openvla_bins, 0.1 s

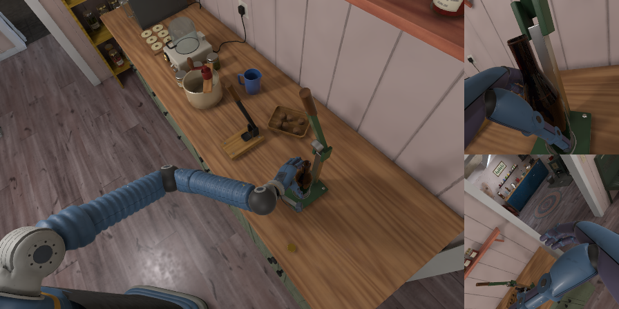R -78 419 62, 26 -75 60, 94 34 2, 116, tips 15 -27 139, 23 111 142, 6 111 142, -11 111 137. L 259 100 976, 64 25 72, -20 97 -16, 90, tips 15 11 144, 23 -94 142, 6 -94 142, -10 -94 138. Camera 1036, -14 -50 -85

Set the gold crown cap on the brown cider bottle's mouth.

128 128 128 128 128 128 255 128 128 128 128 128 128 128 128 128 128 128 128 125 127 128 128 128 128 198 128 128 128 128 128 128 128 128 128 128 128 128
